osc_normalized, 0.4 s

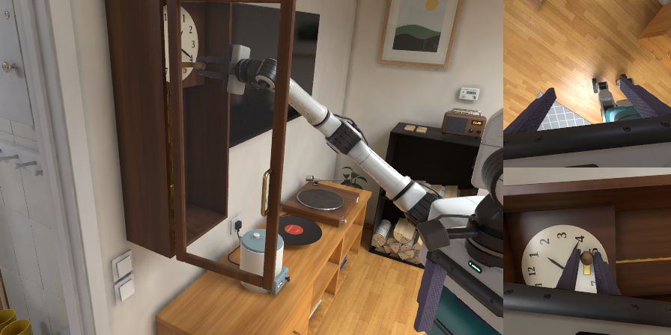R 622 -636 1562, 58 -81 -2, 16 14 -98, 26. L 405 241 1284, 0 0 -100, 0 -100 0, 128. Camera 776 512 1681, -26 -90 -36, -96 26 4

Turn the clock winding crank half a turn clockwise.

[0.017, 0.014, -0.064, 0.326, -0.323, 0.002, 1.00, 0.000, 0.000, 0.000, 0.000, 0.000, 0.000, -1.00]
